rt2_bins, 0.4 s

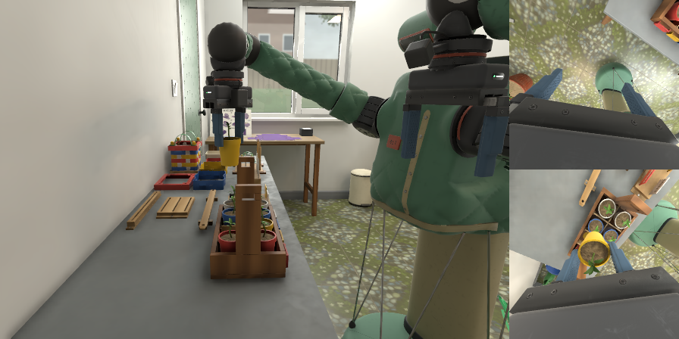R 694 31 254, 0 0 -100, -87 -50 0, 53. L 472 399 269, 0 0 -100, 0 -100 0, 110. Base. Camera 850 718 351, -29 -93 -23, -95 30 1

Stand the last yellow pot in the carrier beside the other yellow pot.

0 135 171 71 128 128 128 139 128 128 128 128 128 128 0 128 128 128
